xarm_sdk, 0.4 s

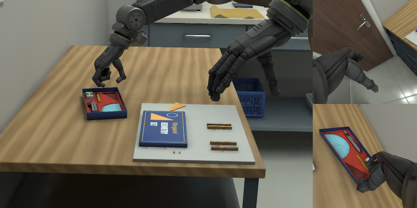R 623 -308 38, -14 -3 -99, 92 35 -14, 22, tips 13 15 91, 14 63 91, 5 37 62, -8 34 55, -18 33 50. L 437 365 236, 0 0 -100, -100 0 0, 81, tips 13 10 103, 18 -89 104, 3 -90 105, -11 -90 102, -24 -88 86. Base. Camera 673 1121 486, -12 -94 -33, -99 12 2
right.set_servo_cartesian([623.1, -307.9, 38.0, -171.8, -1.2, 110.7])
right.set_gripper_position(231)
right.move_thumb(13.2, 15.3, 90.5)
right.move_index(13.6, 62.8, 91.1)
right.move_middle(5.4, 36.8, 62.3)
right.move_ring(-8.1, 34.2, 55.3)
right.move_little(-18.0, 32.9, 50.2)
left.set_servo_cartesian([437.0, 365.1, 235.5, 179.8, 0.0, -90.0])
left.set_gripper_position(850)
left.move_thumb(12.6, 10.4, 103.3)
left.move_index(17.7, -89.0, 104.3)
left.move_middle(3.3, -89.5, 105.2)
left.move_ring(-10.5, -90.1, 102.1)
left.move_little(-23.6, -87.9, 85.7)
base.move(0.0, 0.0, 0.0)

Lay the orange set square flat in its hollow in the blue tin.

right.set_servo_cartesian([537.9, -260.2, 44.0, -175.3, -0.7, 89.8])
right.set_gripper_position(267)
right.move_thumb(13.0, 12.6, 90.5)
right.move_index(13.3, 65.2, 90.9)
right.move_middle(5.5, 36.8, 62.4)
right.move_ring(-8.2, 34.2, 55.4)
right.move_little(-17.7, 33.0, 49.6)
left.set_servo_cartesian([436.2, 365.0, 235.9, 179.9, 0.0, -90.0])
base.move(0.1, -0.2, 0.0)
